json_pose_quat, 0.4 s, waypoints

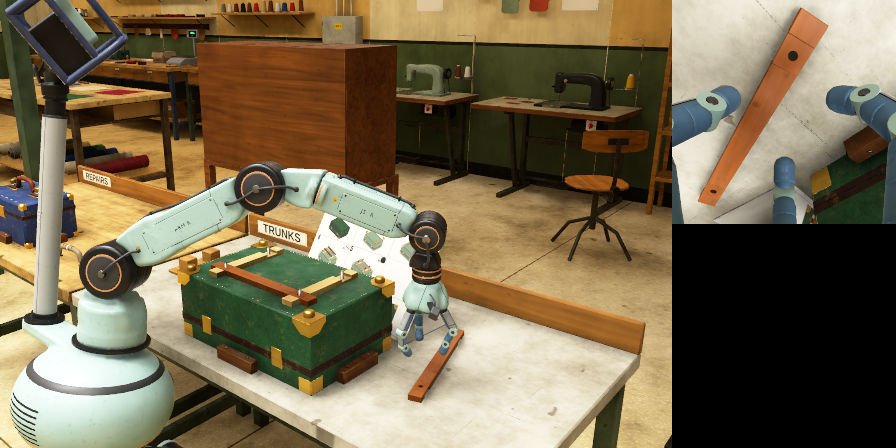R 339 -547 96, 0 1 -100, -27 96 1, 68, tips 0 -42 146, 36 21 146, -36 21 147. Base. Camera -726 -1255 774, 71 63 -31, 66 -75 -1
{"arm": {"position": [0.339, -0.547, 0.096], "rotation": [0.000, 0.136, -0.991, -0.004], "gripper": 0.068, "thumb": [0.000, -0.042, 0.146], "index": [0.036, 0.021, 0.146], "middle": [-0.036, 0.021, 0.147]}, "base": [0.000, 0.000, 0.000]}

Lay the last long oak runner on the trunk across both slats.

{"arm": {"position": [0.418, -0.524, 0.043], "thumb": [0.000, -0.043, 0.146], "index": [0.036, 0.021, 0.147]}}
